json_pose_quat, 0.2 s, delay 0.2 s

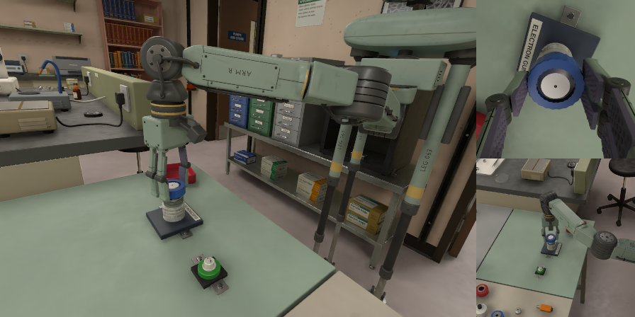R 838 -223 92, 0 0 -100, 98 18 0, 52. Camera 1071 175 333, -69 -63 -36, -69 72 6
{"arm": {"position": [0.838, -0.223, 0.092], "rotation": [0.001, 0.641, 0.768, -0.002], "gripper": 0.052}}

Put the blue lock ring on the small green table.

{"arm": {"position": [0.828, -0.200, 0.127], "rotation": [0.001, 0.687, 0.726, -0.001], "gripper": 0.043}}
